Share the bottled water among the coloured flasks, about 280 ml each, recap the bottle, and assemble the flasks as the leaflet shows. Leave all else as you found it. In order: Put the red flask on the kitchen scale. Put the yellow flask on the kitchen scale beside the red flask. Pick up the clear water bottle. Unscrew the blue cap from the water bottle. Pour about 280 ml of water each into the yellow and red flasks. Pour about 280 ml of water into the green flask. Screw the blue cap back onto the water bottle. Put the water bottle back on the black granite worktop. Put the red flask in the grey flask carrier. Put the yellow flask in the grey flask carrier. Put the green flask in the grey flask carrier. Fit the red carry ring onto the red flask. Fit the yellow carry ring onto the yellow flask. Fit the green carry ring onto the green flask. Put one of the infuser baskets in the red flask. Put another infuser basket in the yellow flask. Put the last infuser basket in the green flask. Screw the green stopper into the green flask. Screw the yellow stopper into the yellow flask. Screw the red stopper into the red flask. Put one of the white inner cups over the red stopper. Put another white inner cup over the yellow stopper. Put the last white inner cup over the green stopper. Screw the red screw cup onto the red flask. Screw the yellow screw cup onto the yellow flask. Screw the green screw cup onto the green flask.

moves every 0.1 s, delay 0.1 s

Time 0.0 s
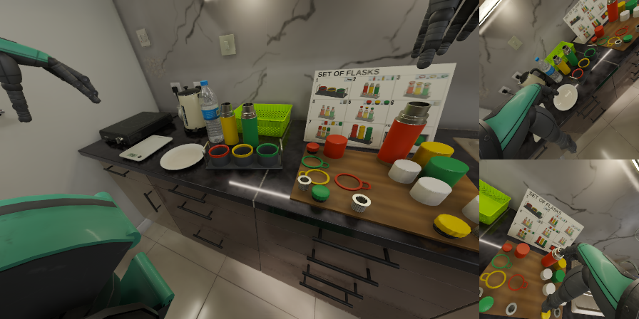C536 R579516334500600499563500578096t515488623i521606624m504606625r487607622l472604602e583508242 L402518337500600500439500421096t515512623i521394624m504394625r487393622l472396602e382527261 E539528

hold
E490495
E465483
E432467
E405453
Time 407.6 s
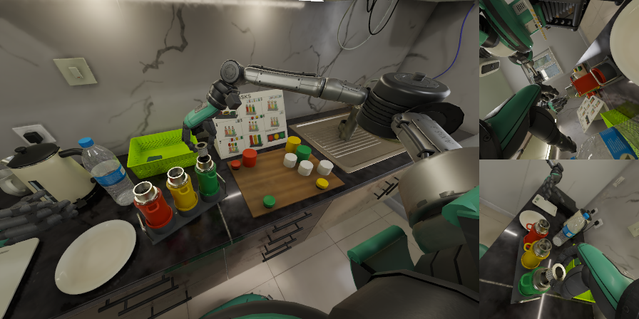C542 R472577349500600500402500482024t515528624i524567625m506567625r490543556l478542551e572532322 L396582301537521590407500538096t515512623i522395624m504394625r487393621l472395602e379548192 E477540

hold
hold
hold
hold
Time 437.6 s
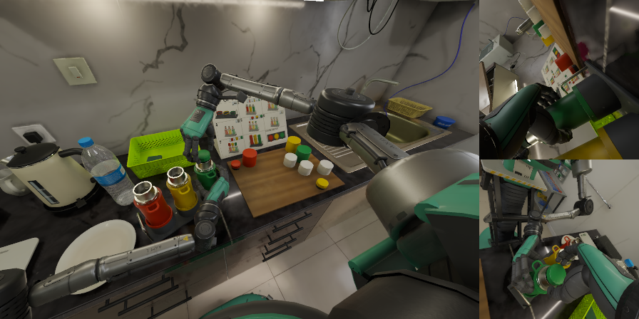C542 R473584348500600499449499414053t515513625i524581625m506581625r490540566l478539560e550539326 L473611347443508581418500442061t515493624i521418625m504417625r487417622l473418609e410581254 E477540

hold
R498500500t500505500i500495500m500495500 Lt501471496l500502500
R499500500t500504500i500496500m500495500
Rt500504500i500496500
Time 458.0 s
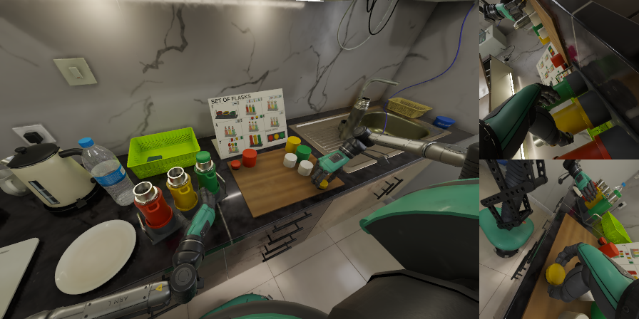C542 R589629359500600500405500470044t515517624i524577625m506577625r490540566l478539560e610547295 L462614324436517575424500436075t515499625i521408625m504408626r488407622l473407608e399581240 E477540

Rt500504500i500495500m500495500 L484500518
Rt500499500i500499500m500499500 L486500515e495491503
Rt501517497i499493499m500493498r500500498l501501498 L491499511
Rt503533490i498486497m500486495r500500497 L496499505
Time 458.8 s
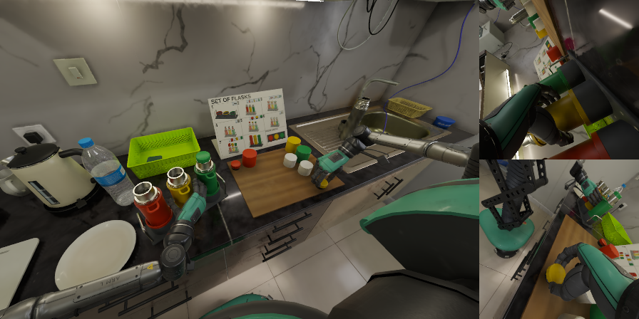C542 R587627358500600500405500469037t516522624i523573625m506574625r490540563l479539557e610546294 L455614331436517575424500435075t515499625i521408625m504408626r488407622l473407608e397578241 E477540

R457476480500490500500t501523494i499487498m500487497r500500497l500500498
R454477478500489500500t501518496i499490498m501490497l500500498
R453478478500489500500t501514497i499492499m500492498r500501497l500501498
R452479478500489501500t500511498i499494499m500493498l500501498
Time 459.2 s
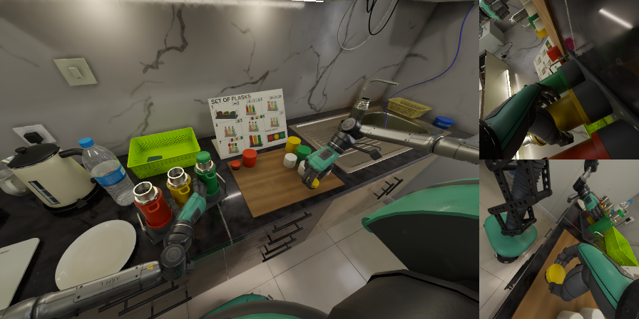C542 R568617349501600500411501454038t515521624i524573625m506574625r490540559l479540554e614541290 L455614331436517575424500435075t515499625i521408625m504408626r488407622l473407608e397578241 E477540

R452479478500489501500t500509499i500495499m500495499r500501498l500501498
R453479477499489500500t501510498r500501498
R452479478499489500500t501515497i499493499m500493498l500501499
R451479481500489501500t501517497i499492499m500492498r500501499e489502517
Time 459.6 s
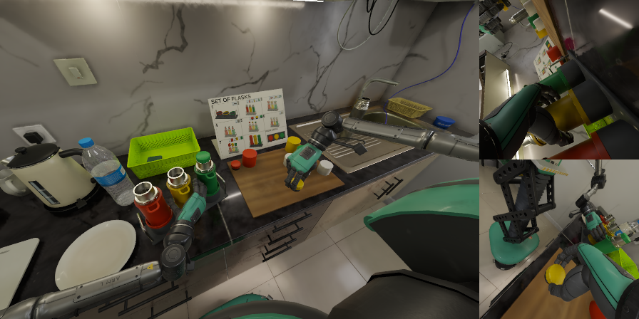C542 R548608340501600500420501440039t515519624i524573625m506574625r490541557l478541552e612542293 L455614331436517575424500435075t515499625i521408625m504408626r488407622l473407608e397578241 E477540

R450479483500488501500t502519496i499491498m500490497r499502499 L500500500
R450478486500488500500t502520496
R450479488499489500500t502518496
R449479491499489501500
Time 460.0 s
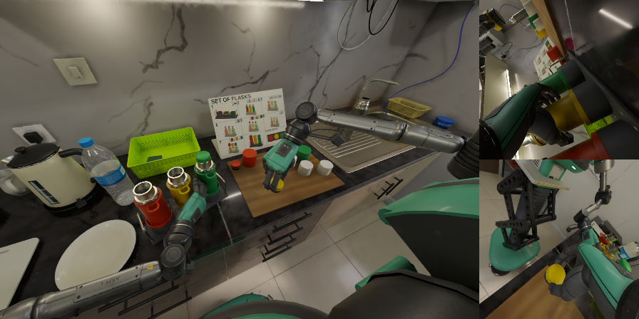C542 R526599333500600501432501427038t515520624i524572625m507573625r490543556l478542551e603544303 L455614331436517575424500435075t515499625i521408625m504408626r488407622l473407608e397578241 E477540

R448479493500489501500
R447479496500489500500e457501532
R448479499500489500500e453497530
R448479501500489500500
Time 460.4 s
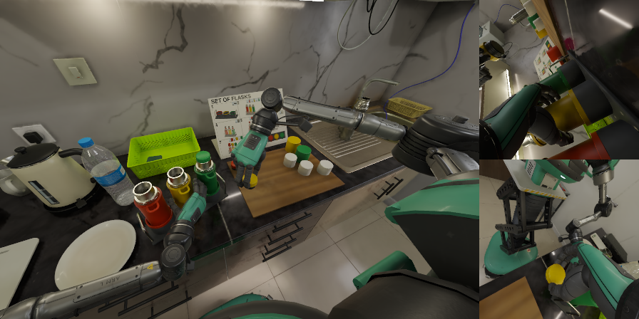C542 R504590330500600500445500417038t515520624i524572625m507573625r490543556l478542551e585545317 L455614331436517575424500435075t515499625i521408625m504408626r488407622l473407608e397578241 E477540

R447479502500489501500
R447479503500489501500
R448479503501489500500
R447480502501489500500e438487508
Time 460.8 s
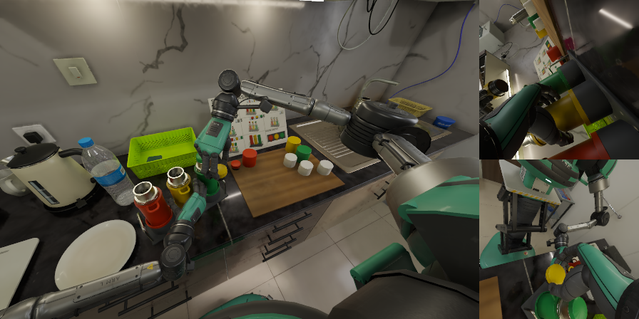C542 R484582331500600500457500410038t515520624i524572625m507573625r490543556l478542551e567544324 L455614331436517575424500435075t515499625i521408625m504408626r488407622l473407608e397578241 E477540

R447483502500488500500e435484502
R448486503500489501500
R458495502501491501500
R473504501501494500500
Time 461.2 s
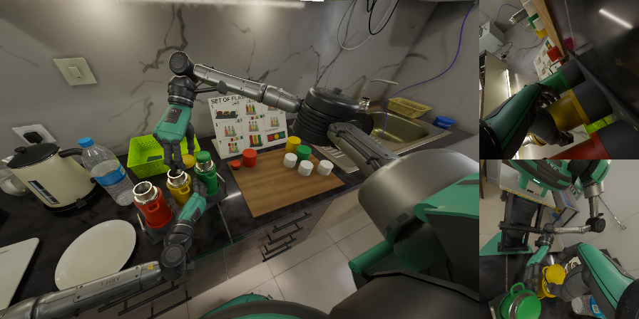C542 R459574332500600499475499403038t515520624i524572625m507573625r490543556l478542551e534538324 L455614331436517575424500435075t515499625i521408625m504408626r488407622l473407608e397578241 E477540

R488508501
hold
R501501500501500501500
R501500500
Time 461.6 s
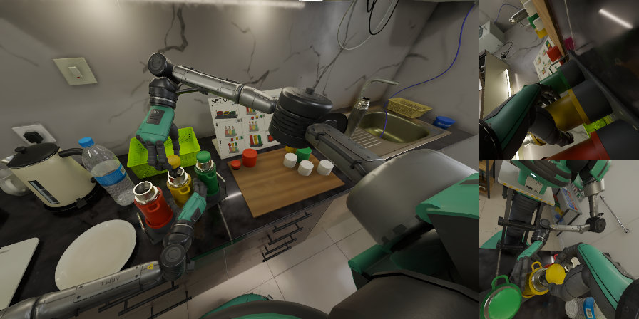C542 R454576333500600500478500402038t515520624i524572625m507573625r490543556l478542551e529538322 L455614331436517575424500435075t515499625i521408625m504408626r488407622l473407608e397578241 E477540

hold
hold
hold
hold
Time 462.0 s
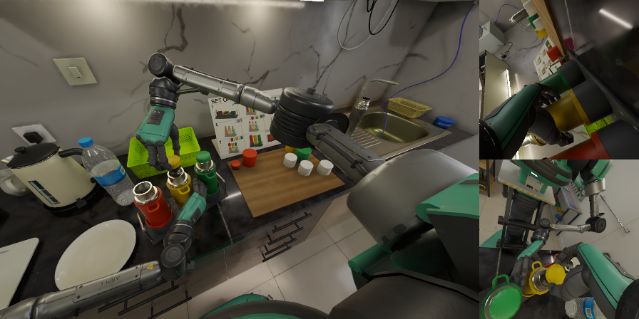C542 R454577333500600501478501402038t515520624i524572625m507573625r490543556l478542551e530538323 L455614331436517575424500435075t515499625i521408625m504408626r488407622l473407608e397578241 E477540

hold
hold
hold
hold
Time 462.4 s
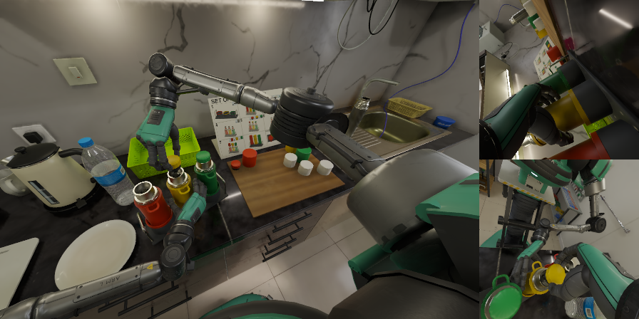C542 R454577333500600501478501402038t515520624i524572625m507573625r490543556l478542551e530538323 L455614331436517575424500435075t515499625i521408625m504408626r488407622l473407608e397578241 E477540

hold
hold
Rt503518496
hold
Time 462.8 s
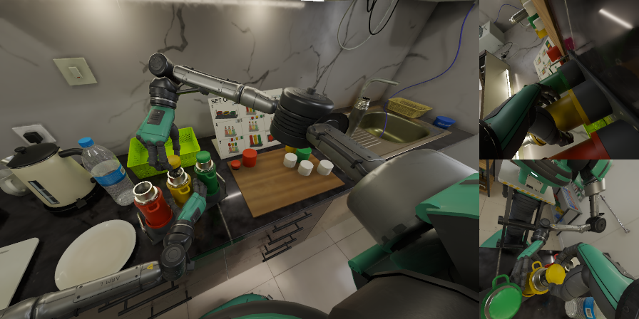C542 R454577333500600501478501402038t515520624i524572625m507573625r490543556l478542551e530538323 L455614331436517575424500435075t515499625i521408625m504408626r488407622l473407608e397578241 E477540

hold
hold
hold
hold
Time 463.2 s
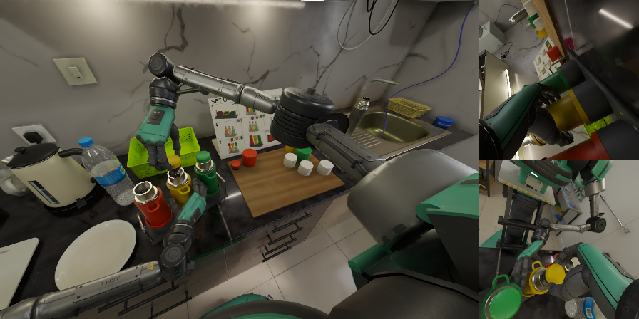C542 R454577333500600501478501402038t517520624i524572625m507573625r490543556l478542551e530538323 L455614331436517575424500435075t515499625i521408625m504408626r488407622l473407608e397578241 E477540

hold
R500505500499500500500 L500500500t500498500i500504500m500503500r500503500l500507502
R500511500498500501500 L499500501t500492500i500509500m500509500r500508500l500509502
R500513500 Lt500489500i500505500m500510500r500511500l500508501
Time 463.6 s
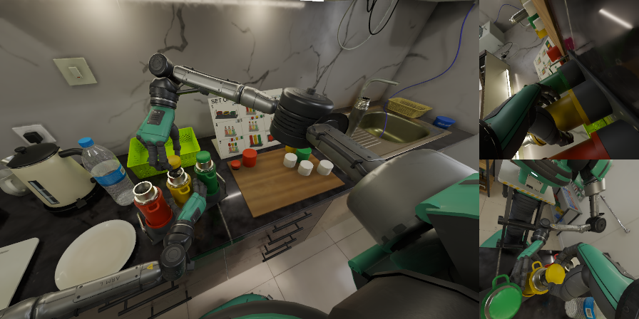C542 R454578333500600500478500402038t517520624i524572625m507573625r490543556l478542551e530540323 L455614331436517575424500435073t515498625i521410625m504410626r488409622l473410609e397578241 E477540

R500511500 Li500505500m500505500r500505500l500504500
R500510499t500518496 Lt500494500i500504500l500502500
R500508499500503500500 Lt501477498i499513499m501506499r500502500
R500505500500521500500e523503506 Lt502460493i499521498m501511498r500505500
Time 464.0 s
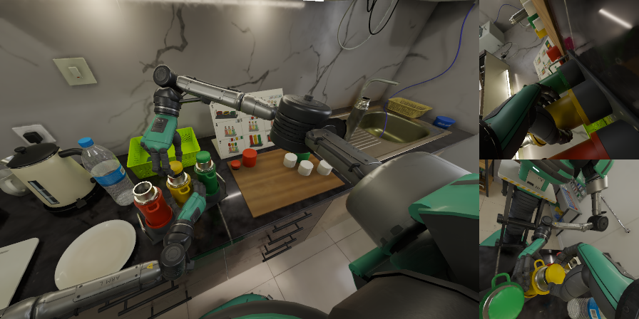C542 R454583333499600499478499402038t516520624i524572625m507573625r490543556l478542551e530542323 L455614332436517575424500436064t515494625i521415625m504414626r488414622l473416609e397578241 E477540

R500502500500540499500e542503509 Lt503456490i499523497m501513497l500502500
R501502500499550499500 Lt503455489i499526496m500515497r500506499
R501502500499552500500
R500502500499552500500t501519496e547495501 Lt503456488m500515497l500503501
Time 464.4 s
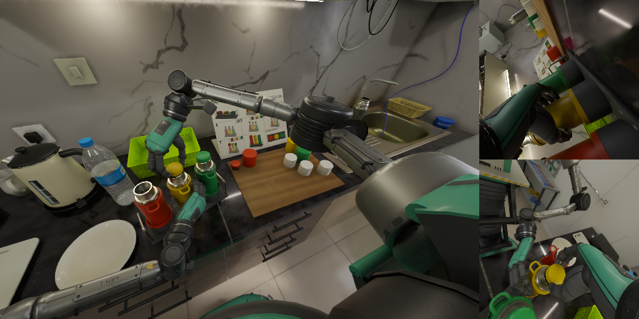C542 R454584333500600499429499430038t516520624i524572625m507573625r490543556l478542551e549543326 L454614332436517575424500435061t515491625i521416625m504415625r488415622l473416609e396578241 E477540

R500502500500551500500 Lt503458489i500524496
R500502500500550500500 Lt503462492i500522497m501513498
R500502500499548500500 Lt502467494i500519498m501512498r500505500l500501500
R500502500499547500500e508490499 Lt501474497i500515499m500509499r500504500
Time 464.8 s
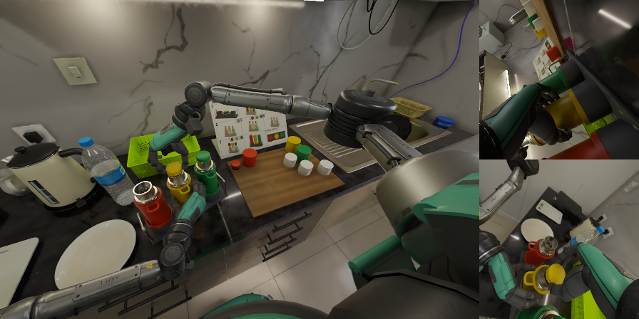C542 R454583333500600499400500496038t516520624i524572625m507573625r490543556l478542551e562537325 L455614332436517575424500436061t515492625i521416625m504415625r487415621l473416610e396578241 E477540

R500502500500547500500 Lt500479498i500512499m500508499r500503500l500500499
R499502500500549500500e488497501 Lt500483498i500511499m500507499l500501500
R499502500500550499500 Lt501481498
R500502500500551499500 Lt501472496i499516498m500510498l500503501
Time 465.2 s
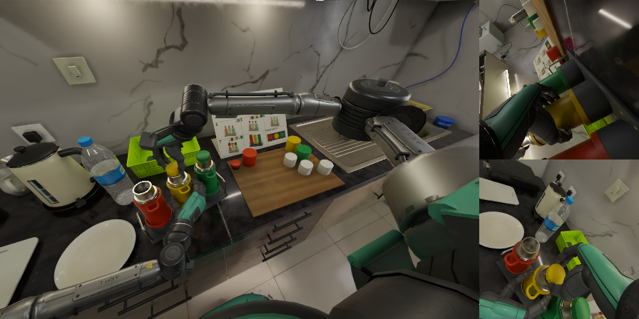C542 R454584333499600498421500561038t516520624i524572625m507573625r490543556l478542551e558536325 L455615332436517575424500436062t516493624i522416625m504415626r487415622l473416609e397578241 E477540

R500502501500552499500e459495501 Lt501462493i499520498m500512498r500505500
R499501501500553499500e455490499 Lt502458491i499522497m500513498
R500501501500552499500 Li499523497m500514498l500501500
R500501500500552499500e451494492 Lt502459491
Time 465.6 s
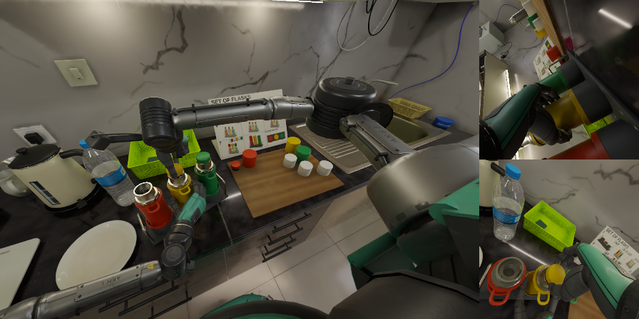C542 R454584333498600499484501599038t516520624i524572625m507573625r490543556l478542551e541533325 L455614332436517575424500436061t515492624i521416625m504416625r487415622l473416609e397578241 E477540

R500502500499552498500e451479487 Lt503461492i500522497
R500501500500539498500e463475487 Lt502464493i500520497m501512498
R500501500500518499500 Lt502468495i500518498m501511498r501504500
R500501500500505500500 Lt501471495i499517498m500510498
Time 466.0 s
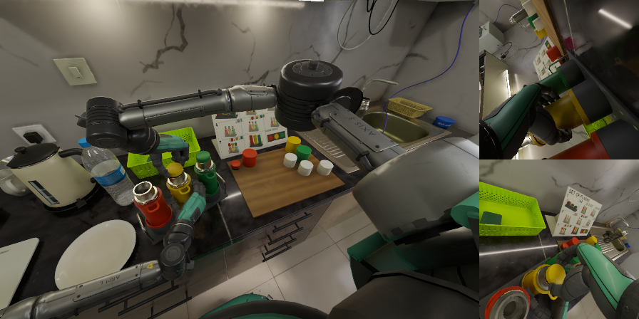C542 R454584333499600499544501590038t515520624i524572625m507573625r490543556l478542551e527526321 L455614332436517575424500436061t515492624i521416625m504416626r487415622l473416609e397578241 E477540

Lt501473496i499516498r500503500
R500501500 Lt501474497i500514499m500509499
Lt501474497
hold
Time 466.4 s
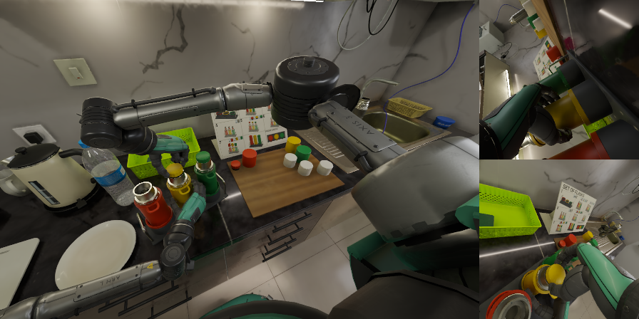C542 R454584333499600499546501589038t515520624i524572625m507573625r490543556l478542551e527526321 L455615332436517575424500436061t515493624i521416625m504416626r487415622l473416609e397578241 E477540

Rt501512498i499495499m499495499 Lt501471496i499516498m500510498
R500500500t500502500i500499500m500499500e500495500 Lt501468495i499518498m500511498
Rt500499500i500501500m500501500e498493498 Lt501466494i499519498m500512498r501504499
Rt500499500i500502500m501502500
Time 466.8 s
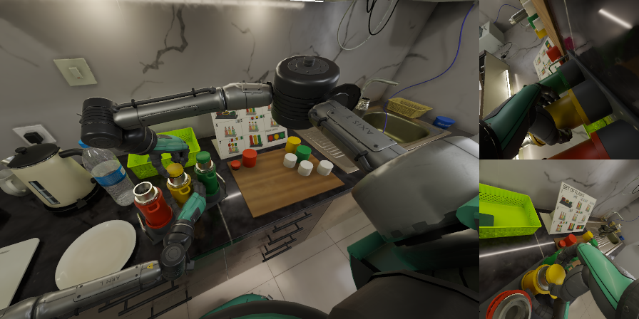C542 R454584333499600499546501589039t515518625i524572625m506573625r490543556l478542551e526525320 L455614332436517575424500436061t515492624i521416625m503416626r487415622l473416609e397578241 E477540

R500500500t500499500i500502500m500502500
Rt500498500i500503500m500503500 Lr500504500
R500499500500491500500t500494500i500506500m500506500r500499502l500499501e506494501
R500499500500471500500i500506500m500505500r500499504l501497503 L500500499500500500500t501468495i500518498m500511498
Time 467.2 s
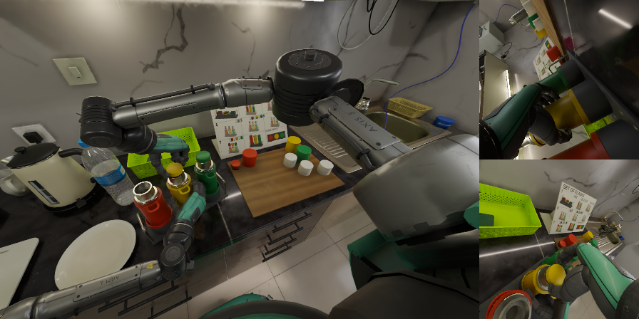C542 R454584333499600499545502589044t515516625i524575625m507576625r490543556l478542551e527523320 L455614332436517575424500435061t515492624i521416625m503416626r488415621l473416609e397578241 E477540

R501499500500454501500t500497499r501497505l501498505
R502501499501447501500r500499506l501499503
R501500499501445501500t500501500l500500502 Lt501470495i500517498
R500499499500445501500r500501504l500500502e550506504
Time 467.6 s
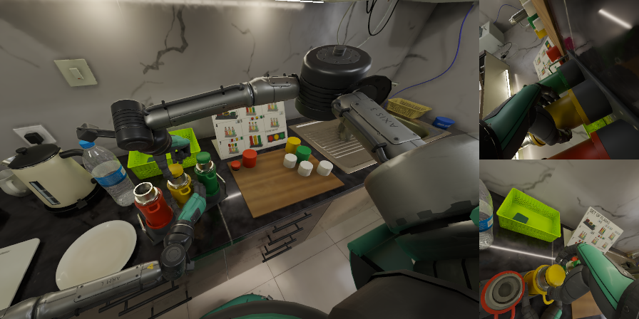C542 R454585333499600499480501598053t515512624i524580625m507580625r490540562l479539556e545524324 L454615332436517575424500436061t515492624i521416625m503416626r488415622l473416609e396578241 E477540

R500499499500446501500r500500502
R501500500501448501500r500500502e538508499 Lt501470496m501510498
R501499501500450501500l501500502
R501499501500453502500
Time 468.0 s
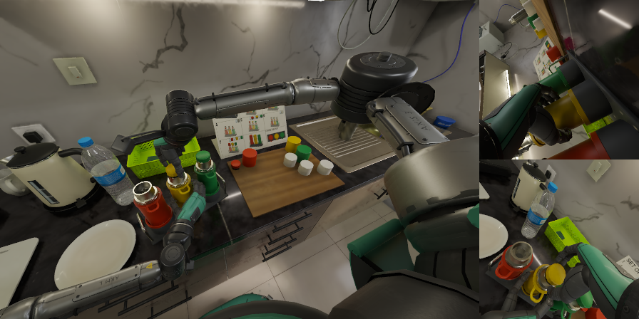C542 R454585333500600499417501556052t515513624i524580625m507580625r490541565l478539557e560526324 L455615332436517575424500436061t515492624i521416625m504416626r488415622l472416609e397578240 E477540

R500500500500455502500
R499499501500456501500l500500501
R499499501500455501500e489530503
R500500500500453501500e480534503 Lt501468495i499518498m500511498l501502500
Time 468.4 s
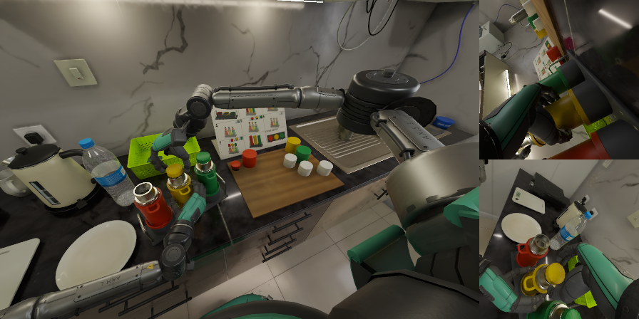C542 R454585333500600499400500493052t515513624i524580625m507580625r490541566l479539559e560536325 L455615332436517575424500436061t515493624i521416625m504416626r488415622l473416609e397578241 E477540

R501500500500450501500
R500499500500447501500
R499499500500445501500
R499500500501451501500e449497495
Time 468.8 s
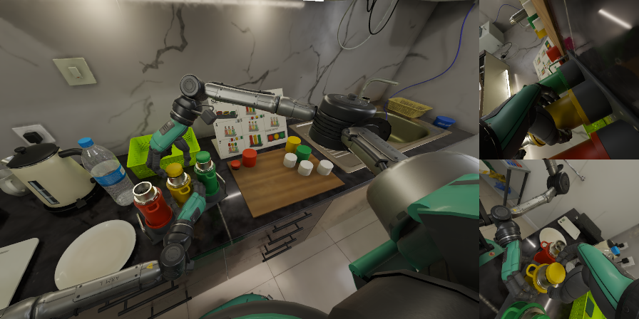C542 R454584333499600499432498427052t515513624i524580625m507580625r490541566l478539559e543543325 L455614331436517575424500435061t515492624i521417625m503416626r488415622l473417609e396578240 E477540

R499500499501472500500
R500499500501491499500
R501500500
hold
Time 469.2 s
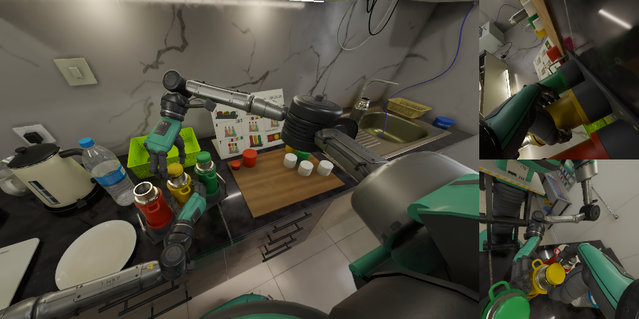C542 R454584333499600499461498408052t515513624i524580625m507580625r490541566l478539559e536542324 L455615332436517575424500436061t515492624i521416625m503416626r488415622l473417609e397578241 E477540

hold
hold
R500499499t500505500i500495500m500495500
R500499498
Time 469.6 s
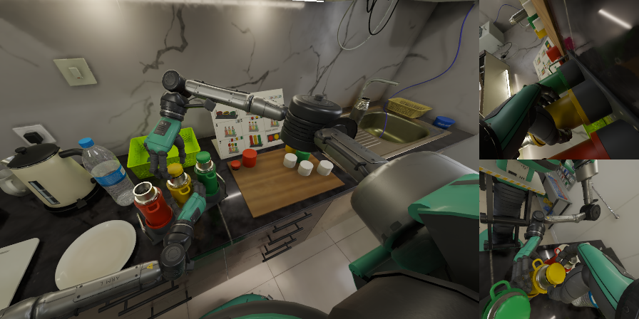C542 R454584333499600499461499408052t515513624i524580625m507580625r490541566l478539559e536542324 L455615332437517575424500436061t515492624i521416625m503416626r488415622l473417609e397578241 E477540

Rt500505500
Rt500504500i500495500m500495500
Rt500504500
Rt500501500i500499500m499500500
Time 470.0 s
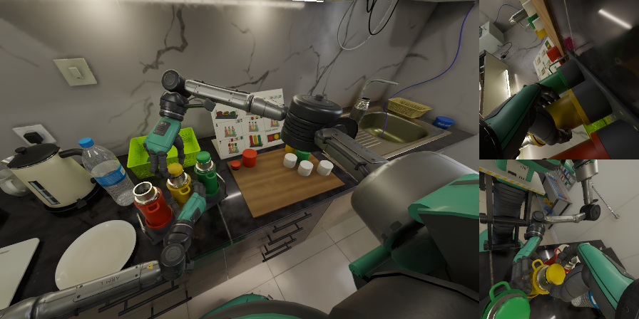C542 R454584333499600499461499408041t515518625i524575625m507575625r490541566l478539559e536542324 L455615332436517575424500436061t515492624i521416625m503416626r488415622l473417609e397578241 E477540

Rt501515497i499494499m499494498r500500499l500500499
R500500500500504500500t502531491i498486497m499486495r500500497l501500497
R500500500500522499500t504540485i497480495m499480493
R500500499500542499500t503537486i498481495m500482493r500500497
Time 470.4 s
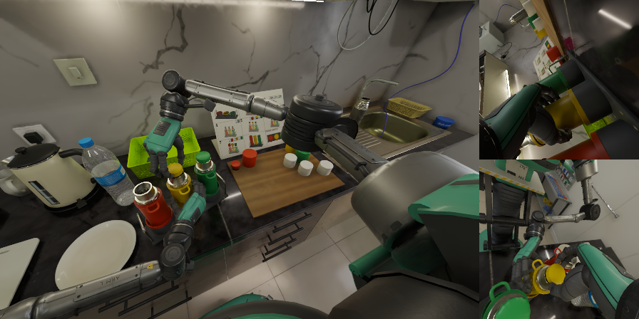C542 R454584333499600499455499411038t515521624i524574625m506574625r490541564l479539558e540542325 L455615332436517575424500436061t515492624i521416625m503416626r488415622l473417609e397578241 E477540

R500500499500553500500t503535488i498481495m500481494r500500497l501501498e551496504
R500500500500554500500t502531490i498482496m500483495l501501498 Li500517498l499502500
R500500500499552500500t501527492i498486497m500486496r500500497l500501498
R499500500499549500500t500521494i498489498m500489497l500500498
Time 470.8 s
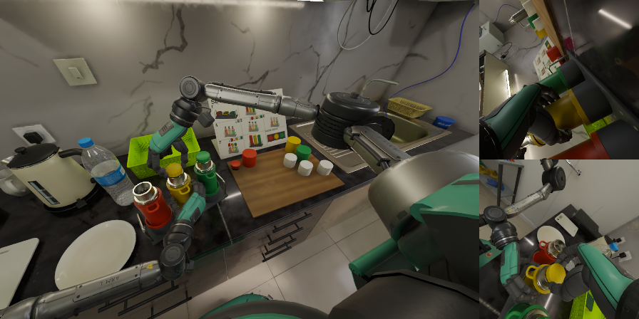C542 R454584333500600499406500465037t516521624i524573625m506574625r490541561l479540555e558539325 L454614332436517575424500436061t515492624i521416625m503416626r488415622l472417609e396578241 E477540

R499500500500547500500t499515497i498492499m500492499r500501497l500500498e514479498
R499500500500546499500t499511498i499494499m500494499l500501498 Ll500503501
R499500500500547499500t499510498r500501497l500501498e496488500
R499500501500549500500
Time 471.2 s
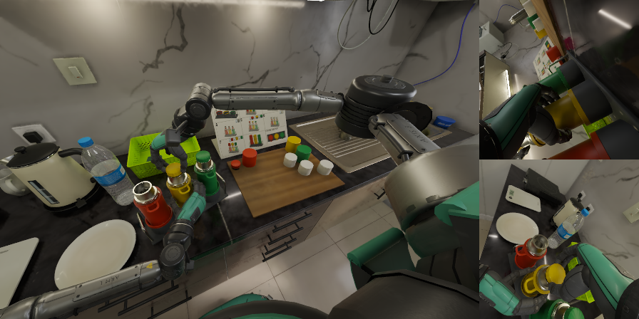C542 R454584332500600499405500532039t515520624i524573625m506574625r490541558l479541552e562532325 L455614332436517575424500436061t515492624i521416625m503416626r488415622l472417609e396578241 E477540

R499500501500552500500t500515497i499493499m500493498r500501498l500501499 Ll500502500
R499500501499554499500t500519496i498491499m500491498e464493502
R499500501499555499500t500523494i498489498m500490497r499501499
R500500501500555499500e452495497
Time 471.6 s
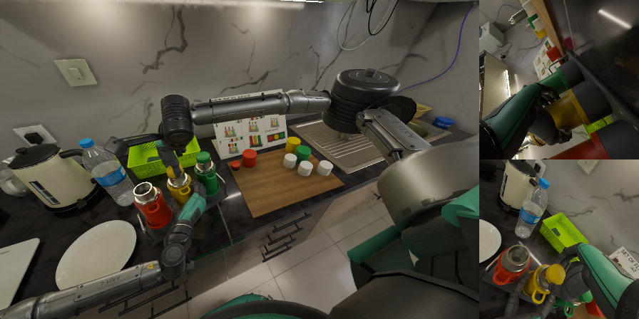C542 R454585333499600498454501589038t515520624i524573625m506573625r490542556l478542551e548530325 L455615332436517575424500436061t515492624i521416625m503416626r488415622l472417609e396578241 E477540

R500500501500555499500t500522495i499491498
R500500500500555499500t501521495m500491498e451496490
R500500500499548499500e458489488
R500500500499528499500t501520496i499492498m500492498
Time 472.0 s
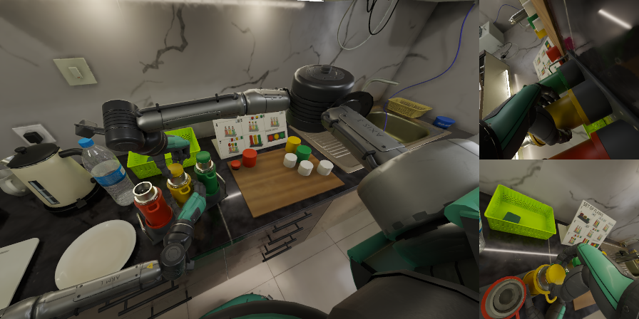C542 R454584333499600499532501595038t515520624i524572625m506573625r490543556l478542551e529527322 L455614332436517575424500436061t515492624i521416625m503416626r488415622l472417609e397578241 E477540

Rt501519496i499493498 L500499500
Rt501518496m500493498
R501500500t501515497i499495499m500494499r500501500
hold
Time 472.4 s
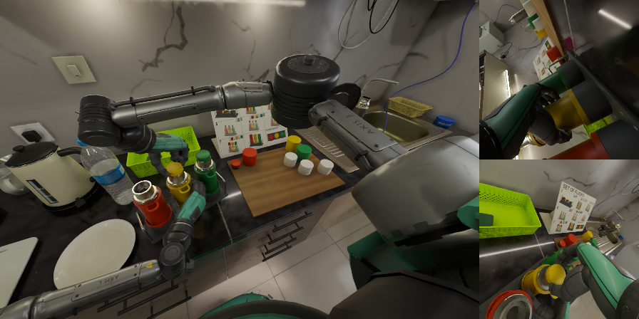C542 R454583333499600499546501589038t515519624i524572625m506573625r490543556l478542551e527526320 L455613331436517575424500436061t515492624i521417625m503416626r488415622l472417609e396578241 E477540

Rt501516497i499494499
Rt500510498i499496499m500496499
R500499500500500500500t500502500i500499500m500499500e499492499
Rt500499500i500501500m500501500e499491498
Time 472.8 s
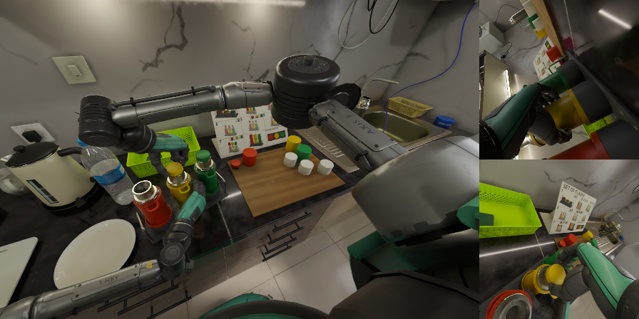C542 R454584333499600499546501589039t515519624i524572625m506573625r490543556l478542551e526525320 L455613331436517575424500436061t515492624i521416625m503416626r488415622l472417609e397578241 E477540

R500498500t500499500i500502500m500502500
Rt500499500i500502500m500502500
Rt500498500i500503500m500503500
R500500500500493500500t500494500i500506500m500506500r500499502l500499501e504493500
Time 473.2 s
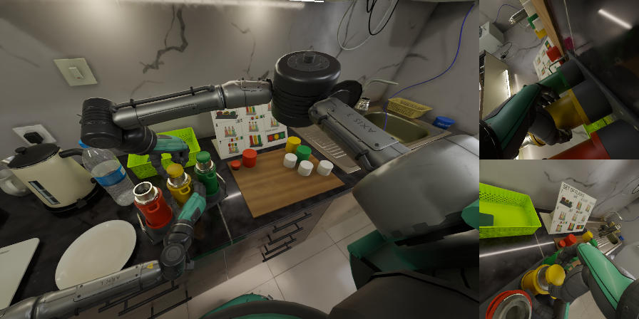C542 R454584333499600499546501589043t515516625i524574625m506575625r490543556l478542551e526525320 L455614332436517575424500436061t515492624i521417625m504416626r488415622l472417609e397578241 E477540

R500500499500473500500t500495500r500496504l500500503
R501499499500455501500t500497500r500498504l500499503
R502499499500447501500r500499506l501498506
R501499500500445501500t500501500r500500505 Ll501503500
